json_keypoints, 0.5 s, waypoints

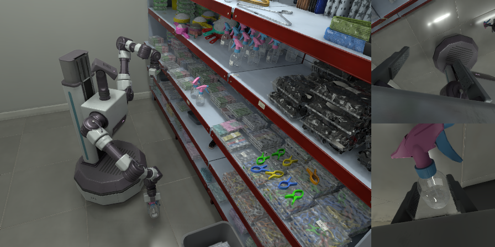R 455 -243 115, 23 -41 -88, 86 51 0, 58. L 251 348 766, 0 0 -100, 0 -100 0, 104. Camera 879 -1138 1592, -20 78 -59, 96 28 4
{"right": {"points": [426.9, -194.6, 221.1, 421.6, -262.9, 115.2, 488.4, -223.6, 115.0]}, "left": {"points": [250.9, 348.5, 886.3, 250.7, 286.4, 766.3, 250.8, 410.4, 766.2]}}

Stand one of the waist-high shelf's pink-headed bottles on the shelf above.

{"right": {"points": [427.8, -194.5, 355.9, 424.6, -261.7, 250.3, 486.7, -225.4, 249.8]}, "left": {"points": [250.5, 348.6, 1016.2, 250.5, 286.6, 896.2, 250.6, 410.6, 896.2]}}
